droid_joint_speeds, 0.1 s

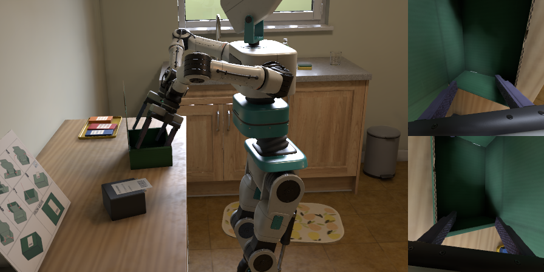R joints 106 37 -119 120 58 -57 11, 500 -113 66, 51 14 -85, 86 -14 49, 96. L joints 107 16 -118 109 70 -77 18, 496 94 67, 48 20 -85, -85 -13 -51, 94. Torso joints 394. Base. Camera 561 1749 727, -15 -93 -35, -98 17 -2

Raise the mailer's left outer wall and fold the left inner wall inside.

[0.00, 0.00, 0.00, -0.01, 0.01, 0.01, -0.01, 0.26, -0.02, 0.07, -0.01, -0.01, -0.01, 0.09, -0.13, 0.26, -0.001, 0.000, 0.000, 0.00]
